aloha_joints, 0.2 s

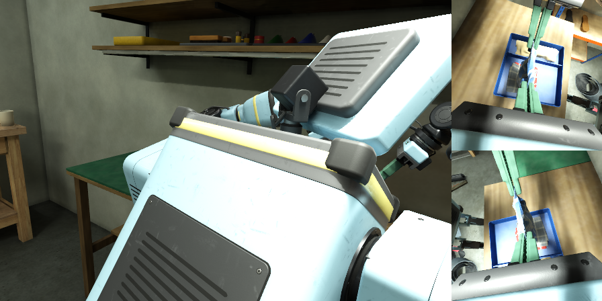R joints 123 27 -61 83 113 -94 -41, 533 -56 258, -15 56 -82, 97 25 0, 3. L joints 136 37 -77 104 110 -73 -5, 502 49 268, 14 -56 -82, -97 -25 1, 2. Torso joints 328. Base. Camera -298 -265 513, 70 67 -27, 70 -71 5
[2.380, 0.645, -1.340, 1.812, 1.919, -1.274, -0.080, 0.02, 2.154, 0.463, -1.070, 1.443, 1.970, -1.639, -0.718, 0.03, 0.328, 0.000, 0.000, 0.000]

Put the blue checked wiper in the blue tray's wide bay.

[2.358, 0.629, -1.356, 1.764, 1.898, -1.290, -0.125, 0.00, 2.151, 0.429, -1.095, 1.383, 1.927, -1.647, -0.761, 0.02, 0.328, 0.000, 0.000, 0.000]
